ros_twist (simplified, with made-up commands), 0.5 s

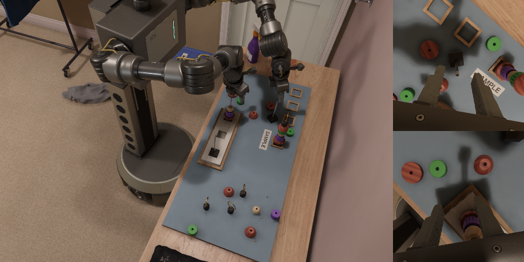R 467 67 136, 8 23 -97, 95 -32 0, 44. L 632 129 181, 14 10 -98, 57 -82 -1, 40. Camera 825 -878 1236, -31 51 -81, 86 52 0

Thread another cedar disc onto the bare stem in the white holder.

right_twist: {linear: {x: -0.107, y: 0.171, z: -0.076}, angular: {x: 0.27, y: -0.13, z: -0.44}}
right_gripper: {position: 0.058}
left_twist: {linear: {x: 0.000, y: 0.000, z: 0.000}, angular: {x: 0.00, y: 0.00, z: 0.00}}
left_gripper: {position: 0.040}
